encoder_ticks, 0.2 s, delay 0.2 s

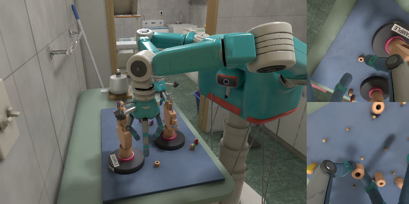R joints 83 61 -82 130 87 -78 76, 346 -195 70, 0 0 -100, 99 15 0, 12, tips 0 -13 122, 91 0 113, 0 12 122, -87 0 116. L joints 108 44 -103 70 -62 78 20, 569 191 170, 0 0 -100, 93 -36 0, 30, tips 0 22 123, 96 0 108, 0 -21 123, -96 0 108. Torso joints 389. Base. Camera 767 699 526, -37 -83 -41, -91 41 -1
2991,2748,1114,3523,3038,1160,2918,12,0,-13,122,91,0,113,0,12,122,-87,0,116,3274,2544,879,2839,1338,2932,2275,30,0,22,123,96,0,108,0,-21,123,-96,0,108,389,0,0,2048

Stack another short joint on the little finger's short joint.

3100,2631,1181,3425,3162,1086,2952,0,0,-5,118,82,0,119,0,1,117,-85,0,117,3273,2544,879,2839,1338,2931,2275,30,0,22,123,96,0,109,0,-21,123,-96,0,109,390,0,0,2048
